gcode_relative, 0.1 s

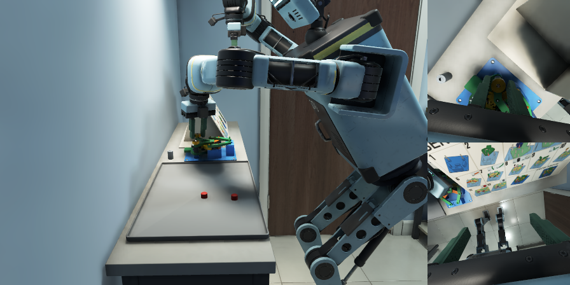R 398 -170 1145, 0 0 -100, 0 -100 0, 110. L 533 7 886, 9 -15 -98, -86 -51 0, 31. Base. Camera 406 1185 1181, 6 -96 -27, -100 -5 -3

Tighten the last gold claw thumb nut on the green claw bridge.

T2 G91 G1 X1.0 Y0.1 Z0.2 A0.1 B-0.2 C-7.9 S18.7
